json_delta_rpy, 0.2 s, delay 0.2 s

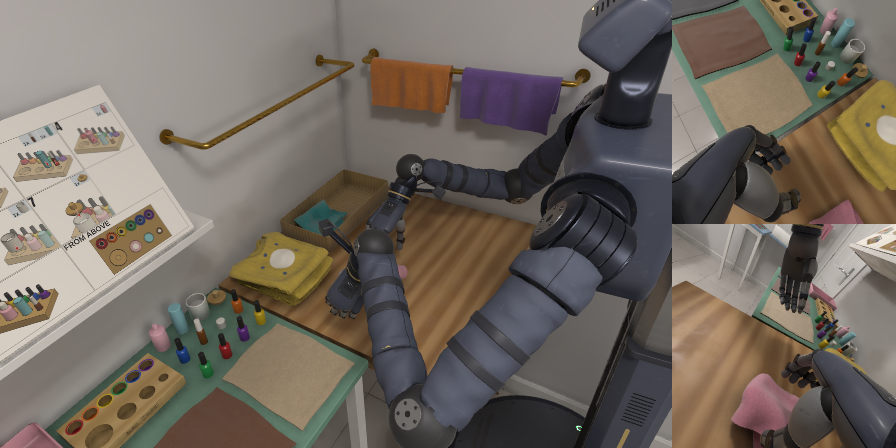R 476 -48 90, -3 8 -100, 29 95 7, 71, tips 15 4 124, 21 90 125, 4 89 125, -13 90 122, -27 92 108. L 495 157 132, 29 -67 -68, -31 -74 60, 32, tips 15 -23 124, 21 -70 125, 4 -70 125, -13 -70 122, -28 -73 109. Base. Camera 95 819 858, 43 -70 -58, -88 -47 -8

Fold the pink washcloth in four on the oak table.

{"right": {"position": {"x": 0.3, "y": -0.3, "z": 1.9}}}
